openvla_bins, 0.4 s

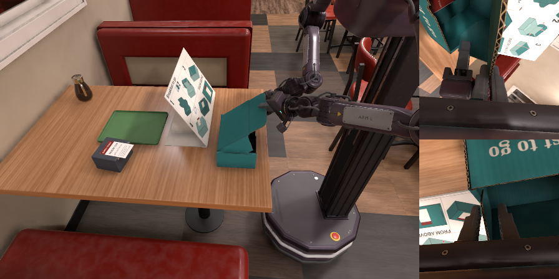R 176 -117 1150, -76 41 51, -16 64 -75, 24. L 204 -126 1011, -53 -11 84, -64 -60 -48, 2. Base. Camera 835, -4 -72 -69

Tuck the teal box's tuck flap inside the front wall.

144 91 141 133 145 98 72 128 128 128 128 128 128 0 128 128 128
